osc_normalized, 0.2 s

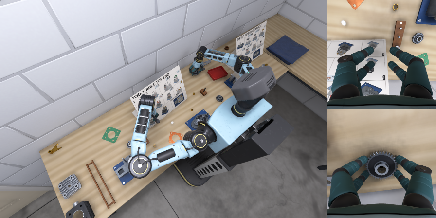R 565 -319 24, 0 0 -100, 17 99 0, 55, tips 19 -35 130, 19 36 131, -19 36 131, -19 -36 131. L 361 308 182, 0 0 -100, -6 100 0, 31, tips 18 24 131, 19 -23 131, -19 -24 131, -19 24 131. Base. Camera 20 501 1068, 35 -31 -88, -60 -80 4

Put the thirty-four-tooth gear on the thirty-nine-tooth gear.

[-0.002, -0.001, 0.042, 0.000, 0.000, 0.000, 0.29, 0.000, 0.000, 0.000, 0.000, 0.000, 0.000, 0.000, 0.000, 0.000, 0.000, 0.000, 0.000, -0.002, 0.000, 0.001, 0.000, 0.000, 0.000, 0.43, 0.000, 0.000, 0.000, 0.000, 0.000, 0.000, 0.000, 0.000, 0.000, 0.000, 0.000, 0.000, 0.000, 0.000, 0.000]
